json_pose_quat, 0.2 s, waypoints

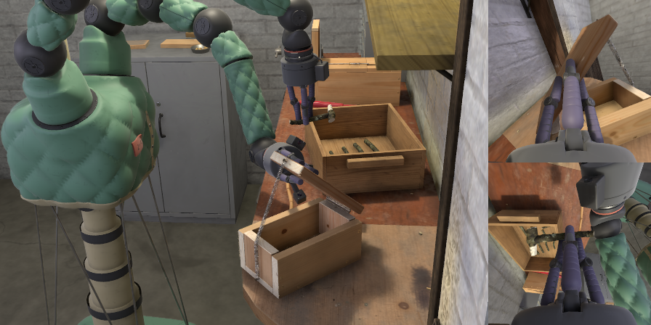R 633 -105 241, 7 5 -100, -70 -71 -9, 18. L 653 -291 192, 50 -84 23, -87 -46 18, 30. Camera 793 -1398 762, -21 87 -44, 98 21 -5
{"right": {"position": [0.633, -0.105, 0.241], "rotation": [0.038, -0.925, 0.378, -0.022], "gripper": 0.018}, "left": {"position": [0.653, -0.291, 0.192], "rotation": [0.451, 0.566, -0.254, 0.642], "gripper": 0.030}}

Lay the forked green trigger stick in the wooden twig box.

{"right": {"position": [0.662, -0.050, 0.212], "rotation": [0.077, -0.910, 0.407, 0.006], "gripper": 0.000}, "left": {"position": [0.644, -0.302, 0.178], "rotation": [0.400, 0.555, -0.318, 0.656], "gripper": 0.000}}
